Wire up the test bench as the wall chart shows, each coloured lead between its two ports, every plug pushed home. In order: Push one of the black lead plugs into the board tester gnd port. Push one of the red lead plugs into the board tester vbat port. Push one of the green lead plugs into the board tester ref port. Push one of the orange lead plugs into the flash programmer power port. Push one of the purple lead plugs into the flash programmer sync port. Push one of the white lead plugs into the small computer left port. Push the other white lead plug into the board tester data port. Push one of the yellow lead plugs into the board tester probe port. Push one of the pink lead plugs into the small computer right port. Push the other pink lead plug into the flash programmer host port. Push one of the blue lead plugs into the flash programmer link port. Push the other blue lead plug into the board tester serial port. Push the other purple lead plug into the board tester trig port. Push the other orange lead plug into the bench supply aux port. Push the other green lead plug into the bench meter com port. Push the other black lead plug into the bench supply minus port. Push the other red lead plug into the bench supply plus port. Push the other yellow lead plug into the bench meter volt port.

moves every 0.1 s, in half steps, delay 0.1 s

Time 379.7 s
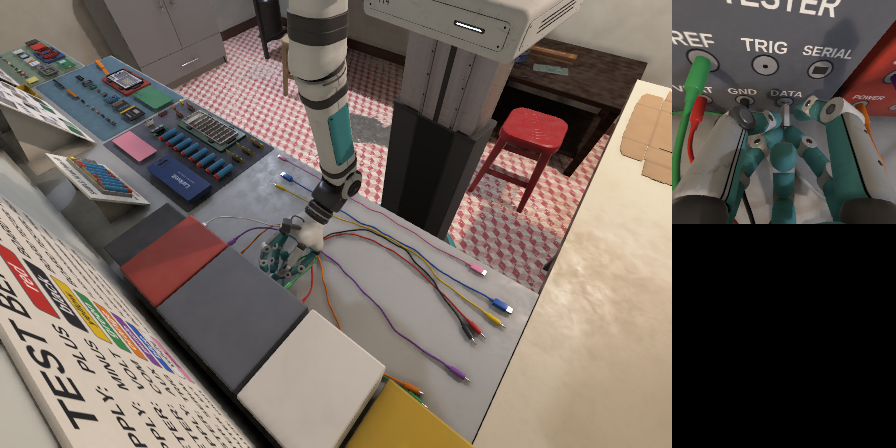C554 R461657334440556442480559578015t500482647i528491647m505505645r512483593l493496646e495521364

Rm495495496
Rm494495496
R499498502m494496496l502502499
Rm493496496
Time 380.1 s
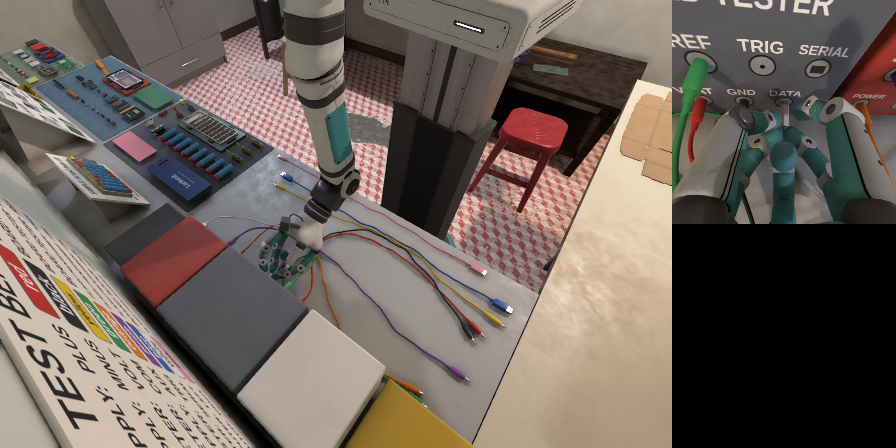C554 R461657334441556442481561577015t500482647i528491647m504505646r512483593l492497646e494521365

R501498504l502501499
R502498505m497497498
R506500506m499498499
R506500506m500499499
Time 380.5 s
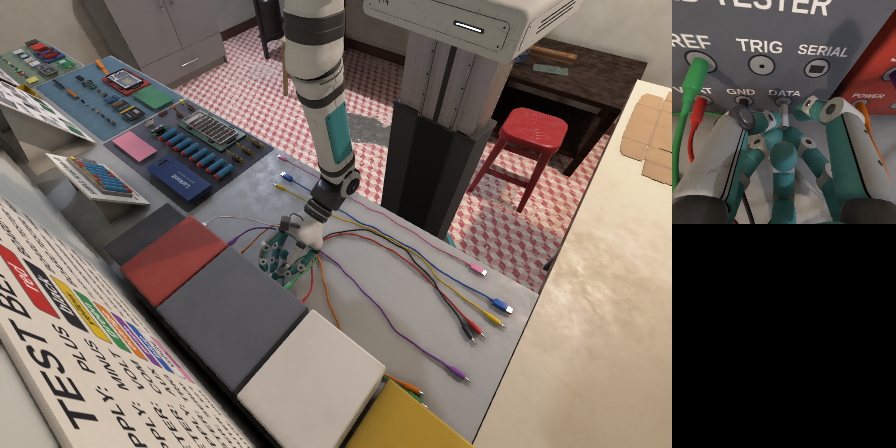C554 R462657334441555441481561577015t500482647i528491647m504506646r512483593l492497646e493521365

R504498508
Rm499499499
hold
hold
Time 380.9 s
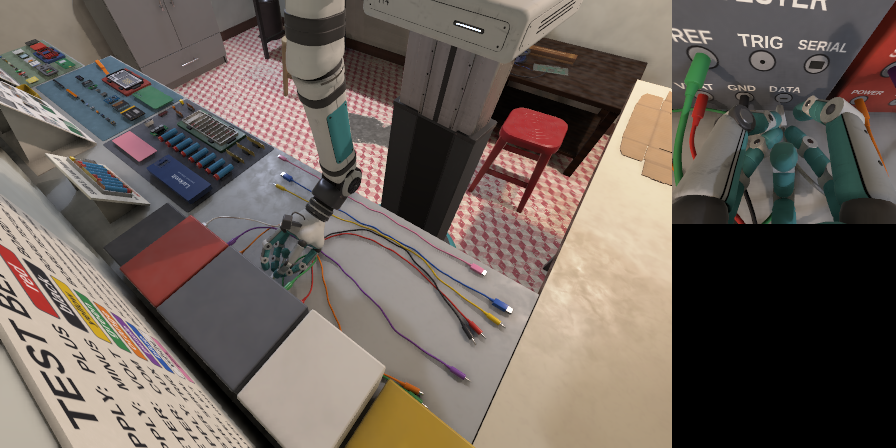C554 R462657335441556442481561577016t500482647i528491647m505506646r512483593l492497646e493521365

R501498504507500505500
R500496506514500509500
R499494508520500515500
R499494510524500521500
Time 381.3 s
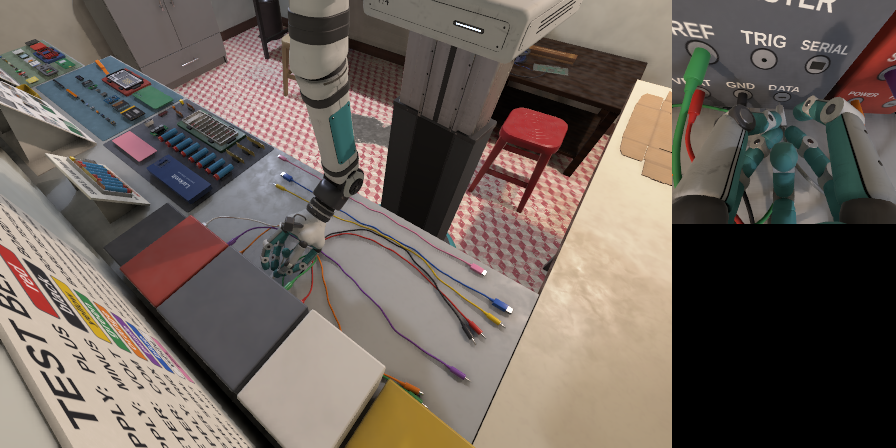C554 R462657336438557445478554581016t500482647i528491647m506506646r512483593l492497646e495520364

R499494510528500522500
R496494511528500522500
R496494511528498522500
R498494512530498523500
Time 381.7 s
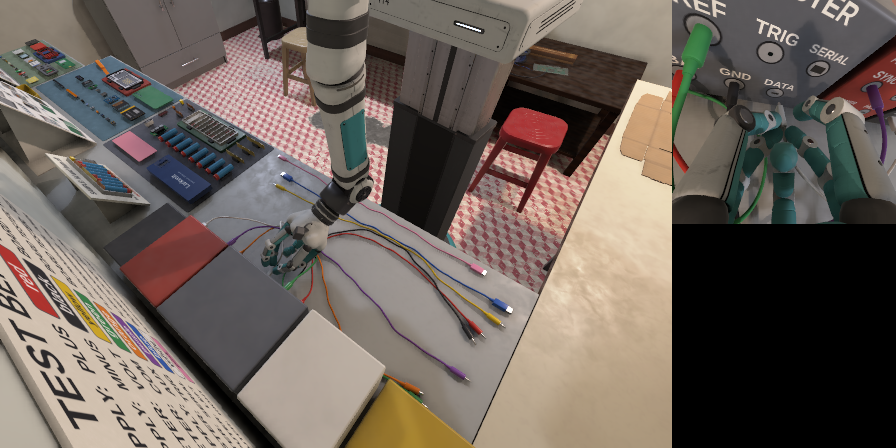C554 R461656338429555456470533590016t500482647i528491647m506506646r512483593l492497646e501520360

R497496509530498523500
R497496509528498522500
R497498509528498522500
R497498508528496524500
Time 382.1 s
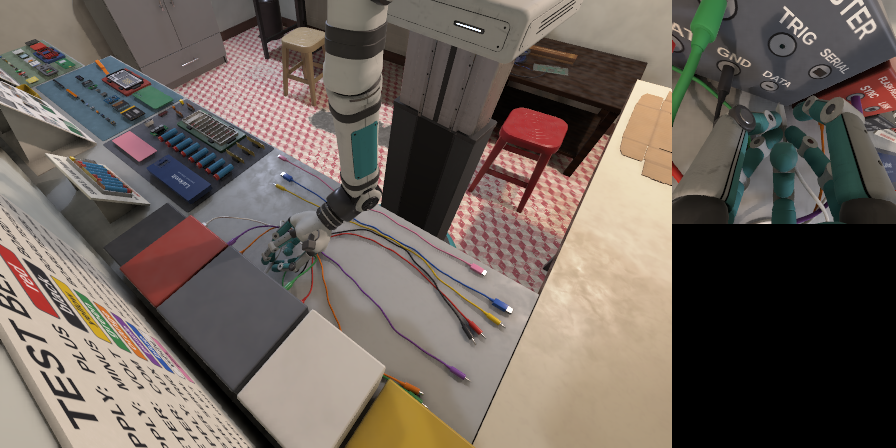C554 R460655340421551466465507593016t500482647i528491647m506506646r512483593l492497646e506521356

R497498508528496524500
R497498508528496524500
R497498508526494524500
R495498507526494522500
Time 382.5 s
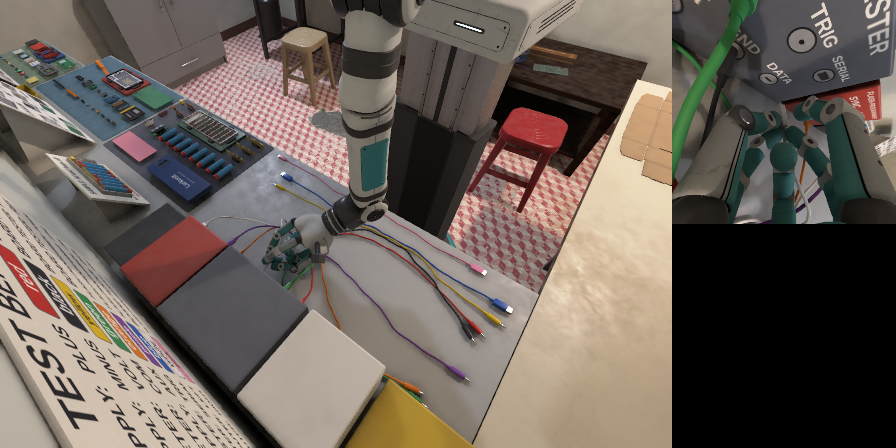C554 R459655341413542473462481591016t500482647i528491647m506506646r512483593l492497646e511526354

R495498507521496518500l504502499
R498498506514498513500l505502498
R501498504508498507500l504502498
Rl502501499
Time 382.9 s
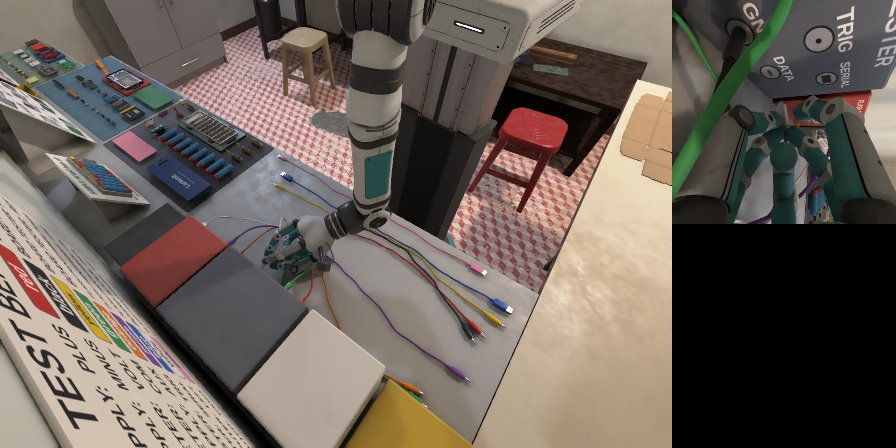C554 R459655342410535476463464586016t500482647i528491647m506507647r512483593l493497647e513531353

hold
hold
hold
Rt500504500
hold
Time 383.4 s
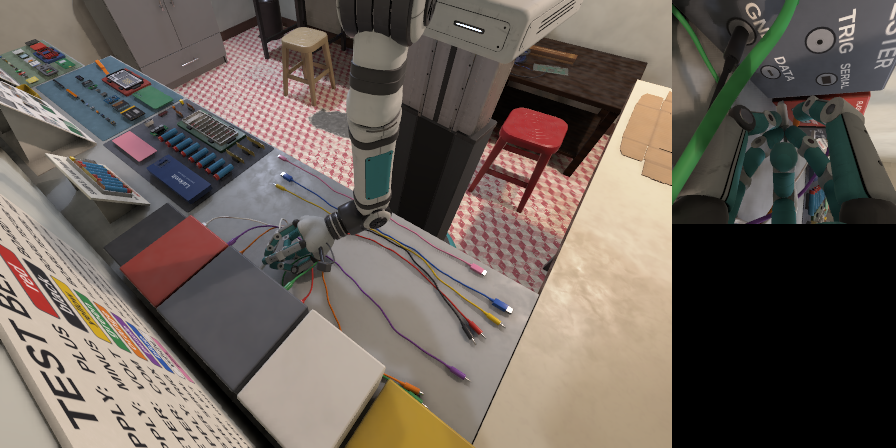C554 R459655342410535476463463585016t500482647i528491647m506507647r512483593l492497647e513531353

hold
Rl502501498
hold
hold
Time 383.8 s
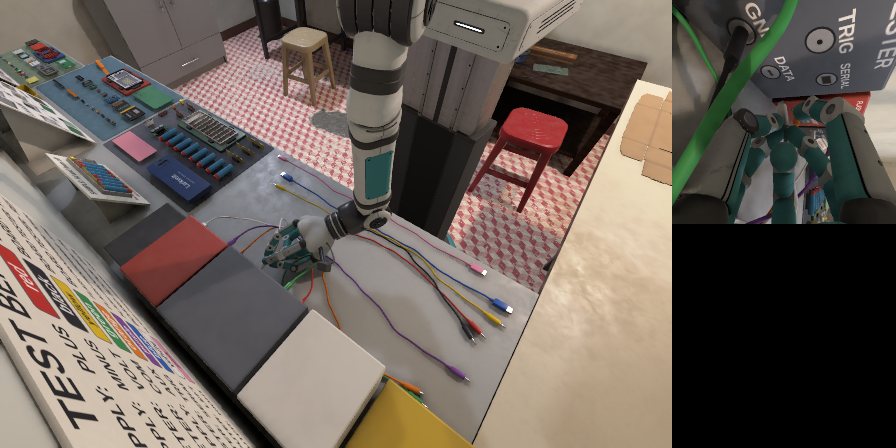C554 R459655342410535476463463585014t500485647i528491647m506507647r512483593l492497647e513531353

Rl502501499
hold
hold
hold
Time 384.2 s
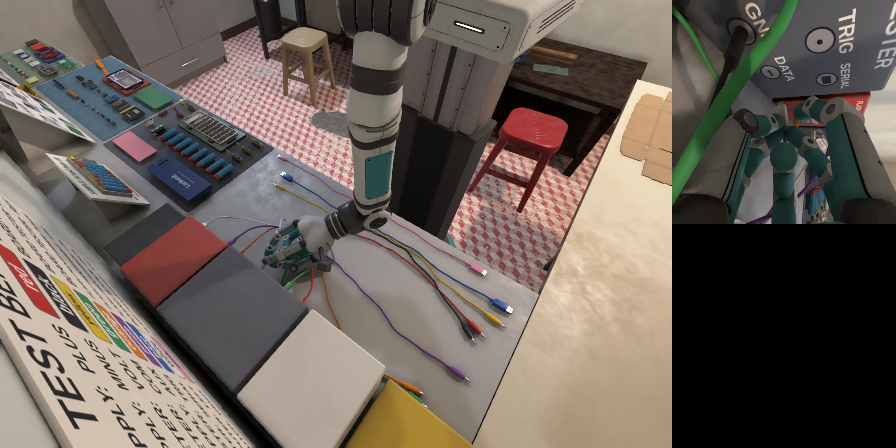C554 R459655342410535476463463585014t500485647i528491647m506507647r512483593l492497647e513531353

Rt500505500
hold
hold
hold
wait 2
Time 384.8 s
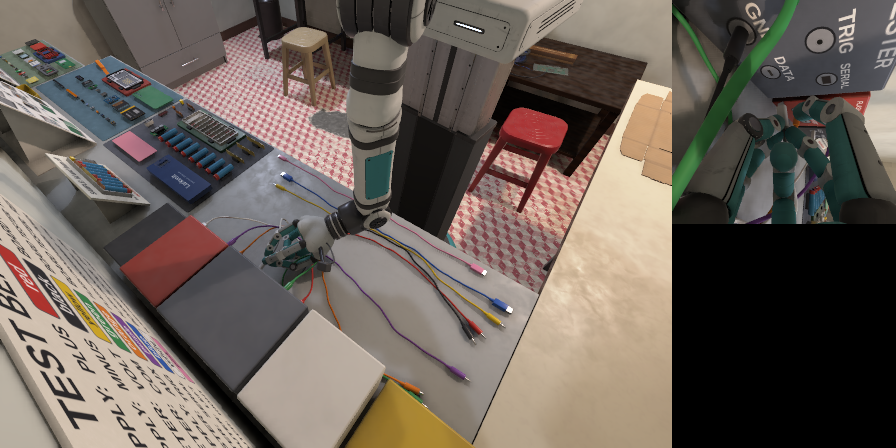C554 R459655342410535476463463585012t500488648i528491647m505507647r512483593l492498647e513531353

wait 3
R499498502495502496500
R499498502488502492500
R502496501481504487500
R503496499477504481500
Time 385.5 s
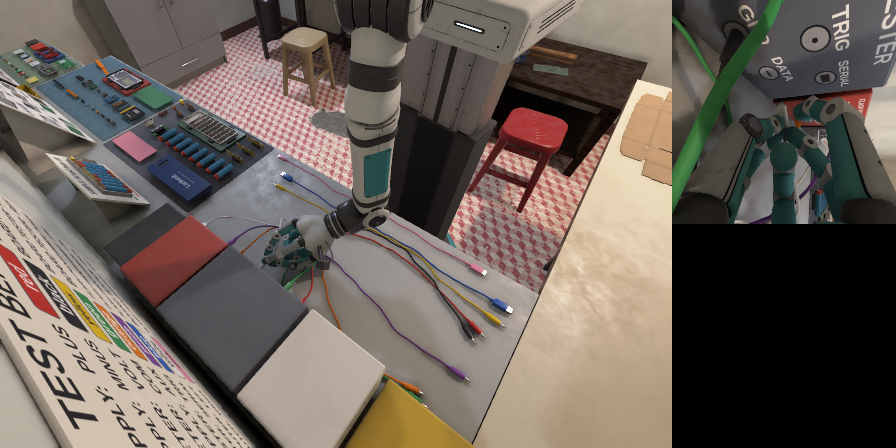C554 R459655342411537475463470588012t500488648i528491647m505507647r512483593l492498647e513530353

R503496499474504478500
R503496499472506478500
R502496501470506477500
R503496499471504475500
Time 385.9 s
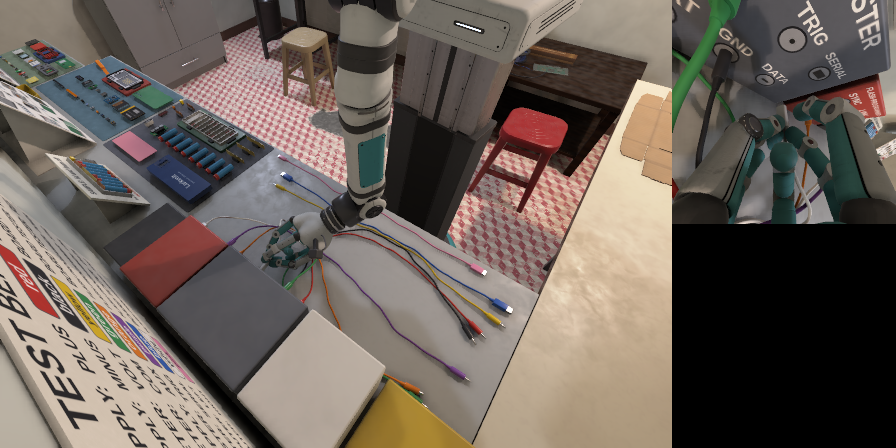C554 R459655341416546470463494593012t500488648i528491647m505507647r512483593l491498647e510525355

R502498501472504476500
R502498501472502478500
R500498500472502478500
R502498501472504476500
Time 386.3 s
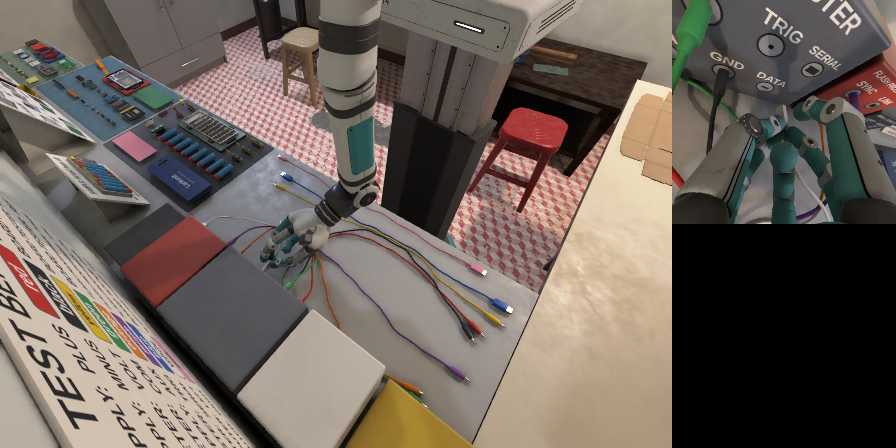C554 R460655340424553462467520592012t500488648i528491647m505507647r512483593l491498647e504520357

R501498498473504474500
R501498498473504474500
R500500500475502474500
R501500498475502474500
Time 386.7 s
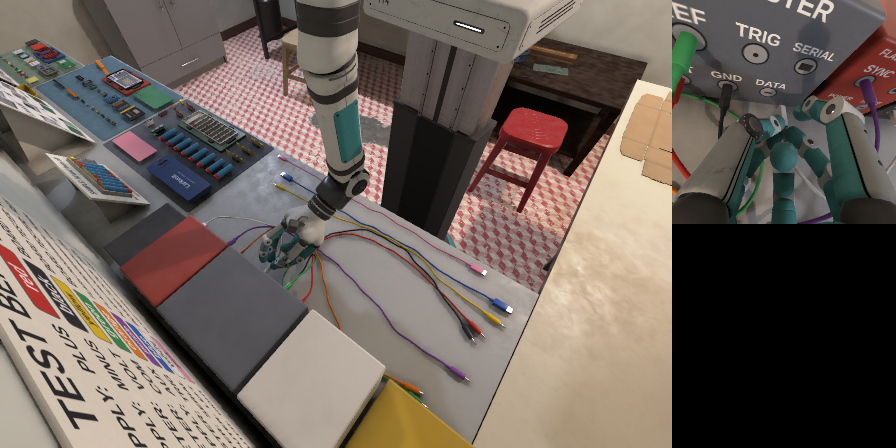C554 R461655339434558453476543587012t500488648i528491647m505507647r512483593l491498647e498517361

R501500498474504472500
R501500498474504472500
R500502500475502474500
R500502500475502474500
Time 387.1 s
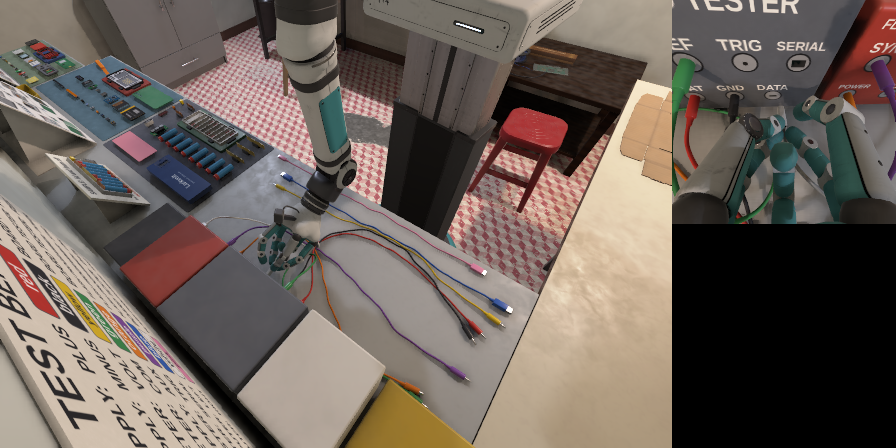C554 R461656338444561444489562578012t500488648i528491647m505507647r512483593l491498647e491516367

R500502500473504474500
R501502498473504474500
R501502498475502474500
R502502501476502477500
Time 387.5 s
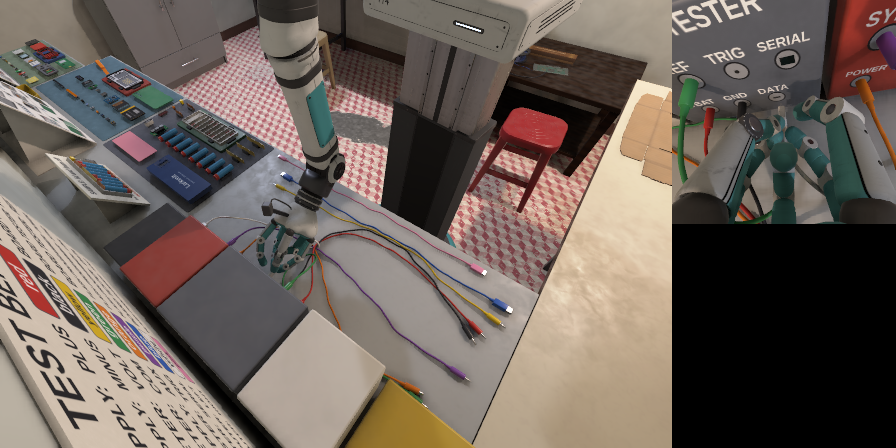C554 R461656337454559434504576565012t500488648i528491647m505507647r512483593l491498647e485517373

R502502501481502481500
R500500500486502487500
hold
hold
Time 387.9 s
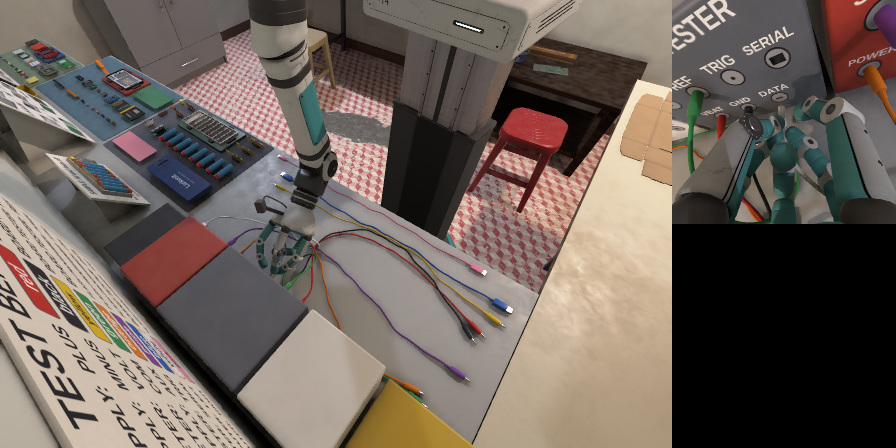C554 R462657336460556427515582555012t500488648i528491647m505507647r512483593l491498647e481520377

hold
Rt500494500
hold
Rt500494500
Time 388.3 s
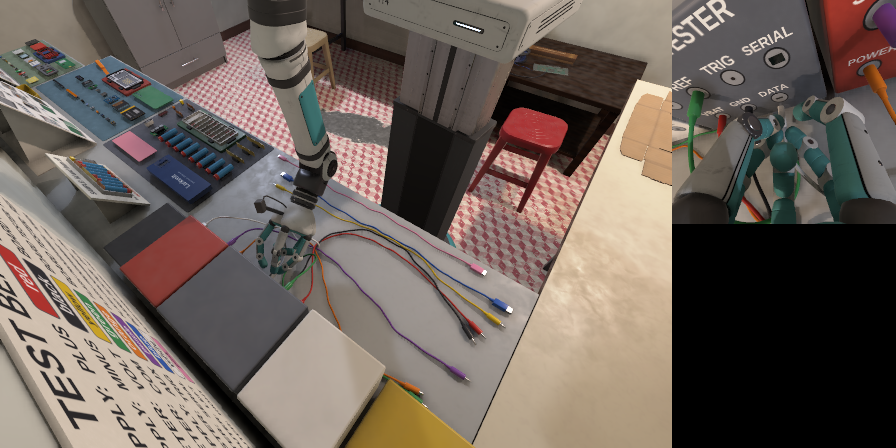C554 R462657336460556427515582555014t500485648i528491647m505507647r512483593l491498647e481520378

R501498503t500494500
Rt500494500
Rt500494499
Rt500493499
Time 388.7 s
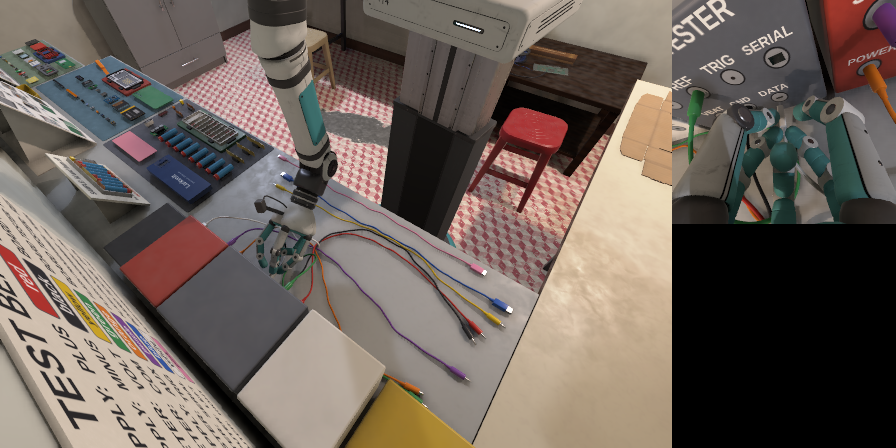C554 R462657336460556427515582555019t500478648i528491647m506507647r512483593l492497647e481520378

Rt500494499
hold
hold
hold
hold
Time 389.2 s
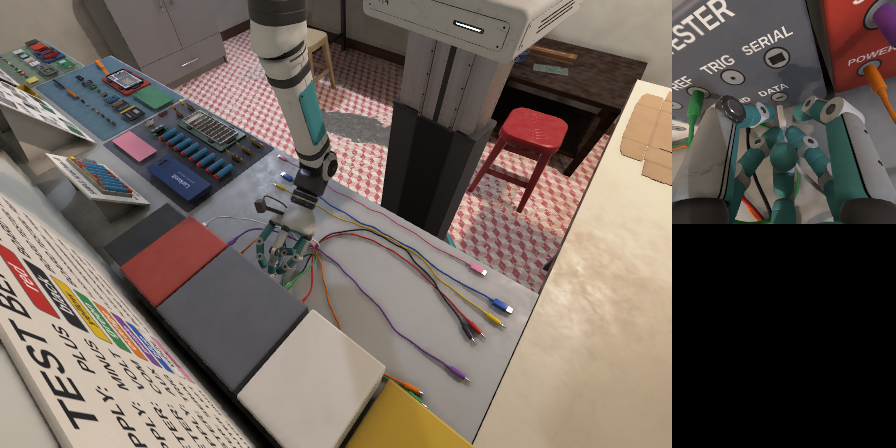C554 R462657336460556427515582555023t500471647i528491647m506507647r512483593l492497647e481520378

R502496505502498501500
R506494508505496504500
R509490511511492510500
R514486515514488513500
R516484522516484514500
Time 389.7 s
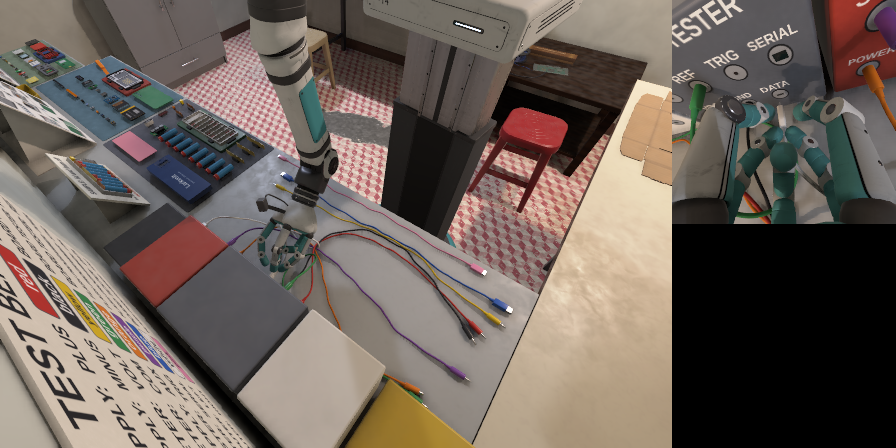C554 R463656338461558428510580559023t500471647i528491647m506507647r512483593l492497647e481518378

R518484527516478514500
R517484529514474515500
R519488532511470512500
R517490531509466511500
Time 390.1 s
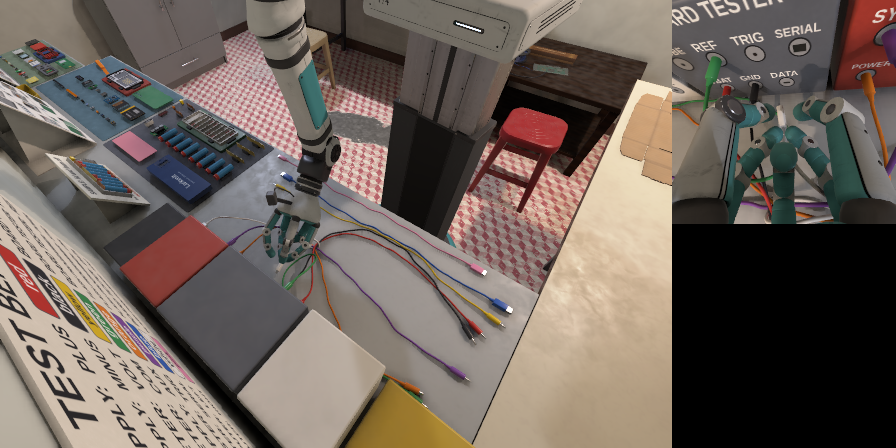C554 R466653343465562430492573568023t500471647i528491647m506507647r512483593l492497647e479513380

R517492531507464511500
R517492531505464510500
R516492533503464510500
R518494534504464508500
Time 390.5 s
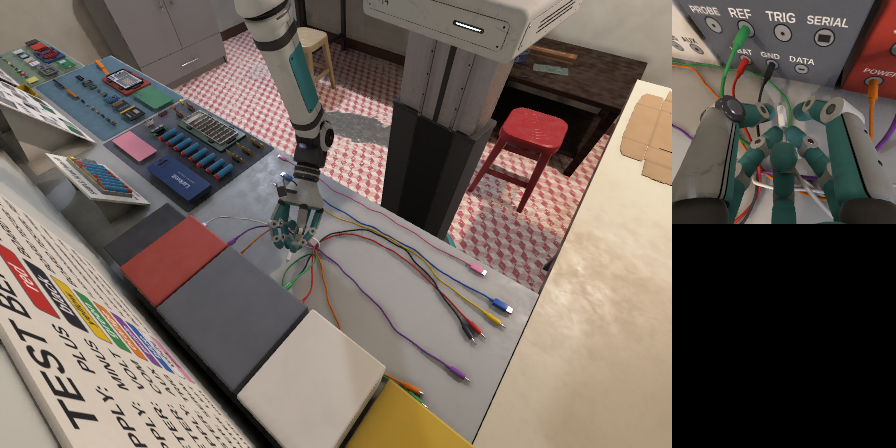C554 R470652349478563426469567567023t500471647i528491647m506507647r512483593l492497647e473511390

R520498534502464505500
R520502533501464504500
R520504533501464504500
R520506534501464503500
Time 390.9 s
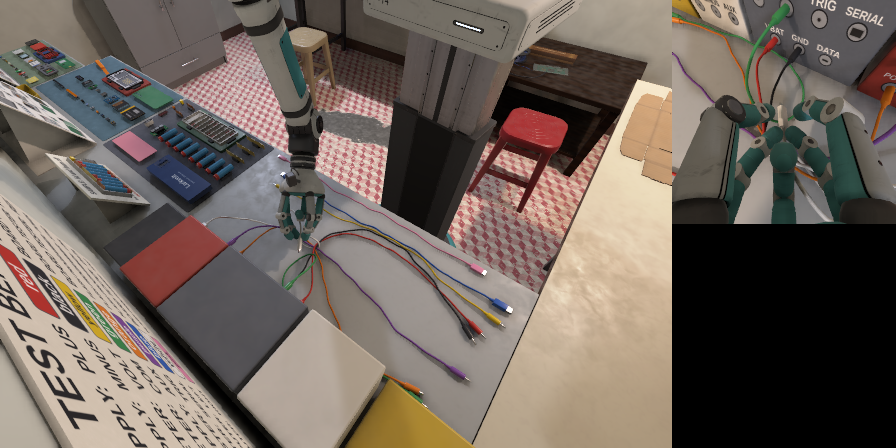C554 R475651356495564423448564557023t500471647i528491647m506507647r512483593l492497647e468510400

R520506534499464502500
R522506533500464500500
R523506531500464500500
R520506528499468502500
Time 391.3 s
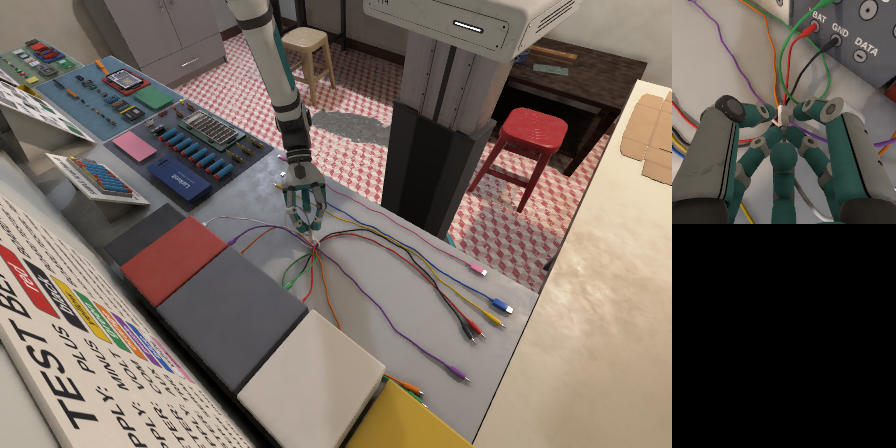C554 R480653363514564425434563541023t500471647i528491647m506507647r512483593l492497647e465511409

R515506524499474502500
R513504517500480500500
R509502511500488500500
R504500506500494500500
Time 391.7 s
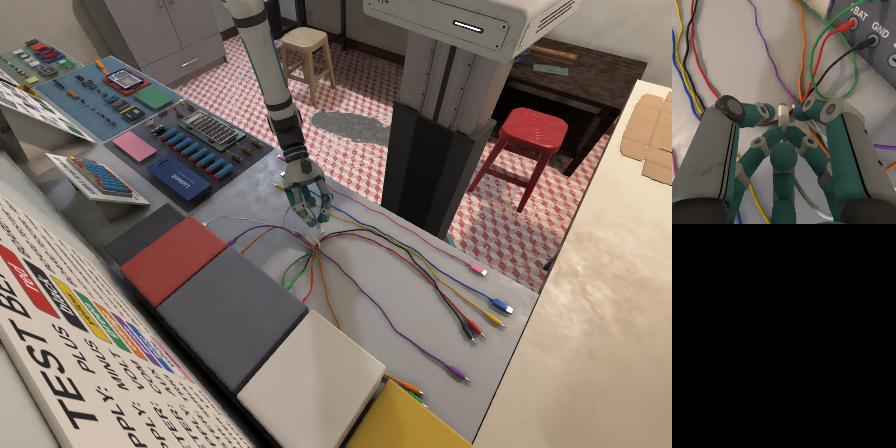C554 R483654368528564429426562527023t500471647i528491647m506507647r512483593l492497647e464512413

R503498503
hold
hold
R501498496500504500500
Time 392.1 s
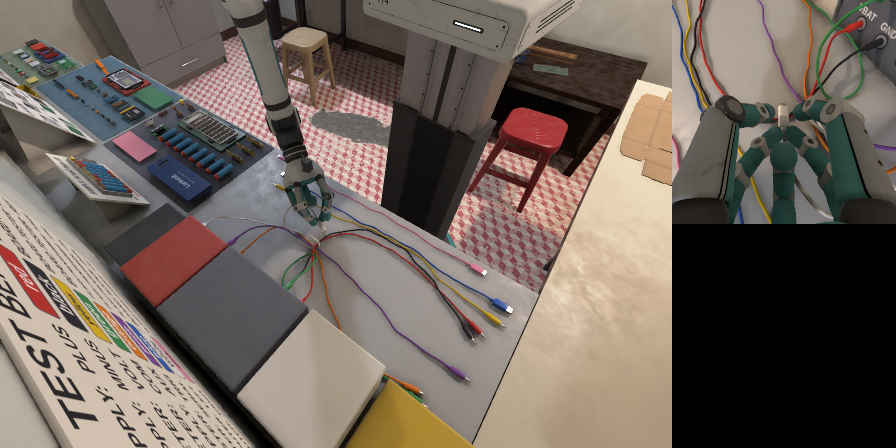C554 R484654369530564429426562525023t500471647i528491647m506507647r512483593l492497647e464512413

R501498490500510500500
R502496482498518499500
R505494474496526499500
R505494468496532501500
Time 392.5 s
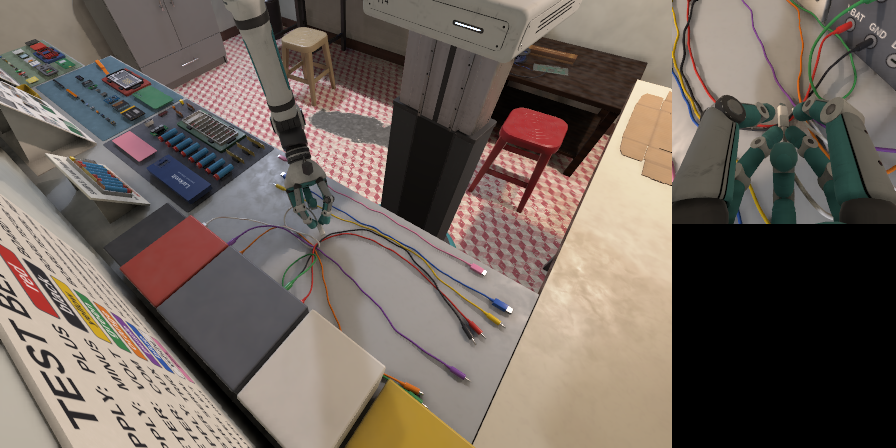C554 R484654366524563426429563531023t500471647i528491647m506507647r512483593l492497647e464513412

R502494465497536501500
R497494465497538501500
R492494468497538503500
R487496470498538506500
